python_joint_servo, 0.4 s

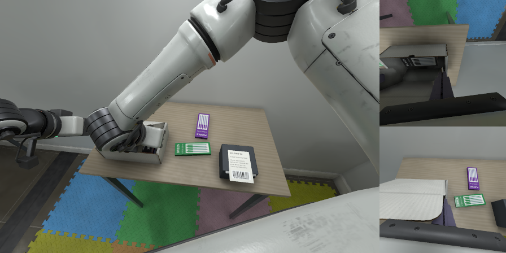R joints 115 -10 -121 99 -99 71 136, 464 32 138, 52 -17 -84, -42 -90 -8, 2. L joints 95 61 -107 115 -115 51 50, 534 223 136, 51 -21 -84, 26 96 -8, 2. Torso joints 363. Base. Head -14 50. Camera 145 -19 548, 62 -16 -77, -24 -97 0
right.servo_j([2.005, -0.170, -2.118, 1.733, -1.730, 1.235, 2.381])
right.gripper.move(0.002)
left.servo_j([1.662, 1.068, -1.864, 2.014, -2.001, 0.888, 0.872])
left.gripper.move(0.002)
torso.move(0.363)
base.move(0.000, 0.000, 0.000)
head.move(-0.245, 0.874)

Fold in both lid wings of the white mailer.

right.servo_j([2.005, -0.166, -2.116, 1.736, -1.730, 1.231, 2.379])
right.gripper.move(0.000)
left.servo_j([1.672, 1.082, -1.860, 2.021, -1.985, 0.896, 0.856])
left.gripper.move(0.024)
head.move(-0.244, 0.874)
